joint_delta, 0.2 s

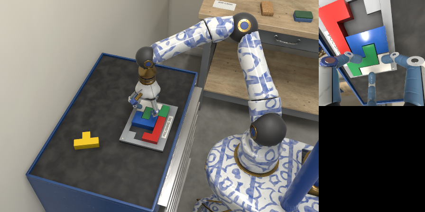R joints -119 -47 -106 104 -47 69 73, 492 -72 50, -2 2 -100, 71 -71 -3, 48, tips 0 -32 132, 27 16 133, -27 16 133. Torso joints 574. Base. Camera 215 746 1053, 18 -63 -75, -96 -29 1

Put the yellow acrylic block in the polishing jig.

R420500482436513529550501t500500500i500500500m500500500 B500500500
